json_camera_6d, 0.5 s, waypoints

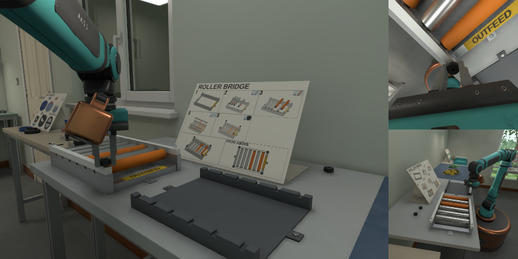R -210 74 596, 1 99 17, 94 -7 34, 24. Camera 248, -1 -99 -16
{"arm": {"position": [-0.210, 0.074, 0.596], "rotation": [-0.346, -0.152, 0.926, 0.938, -0.069, 0.339], "gripper": 0.024}}

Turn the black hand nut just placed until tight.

{"arm": {"position": [-0.210, 0.074, 0.596], "rotation": [-0.342, -0.152, 0.927, 0.940, -0.068, 0.335], "gripper": 0.039}}
